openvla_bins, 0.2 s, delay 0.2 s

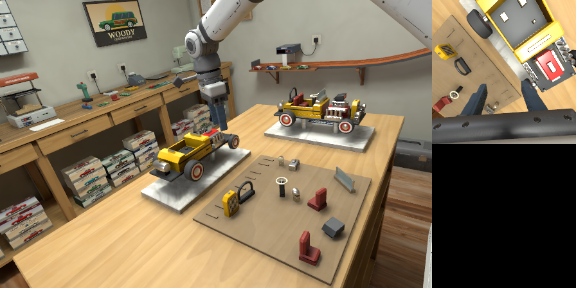R 10 -61 742, 21 89 40, -30 -32 90, 58. Camera 451, -15 -89 -43

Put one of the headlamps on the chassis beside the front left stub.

168 140 135 138 172 141 69
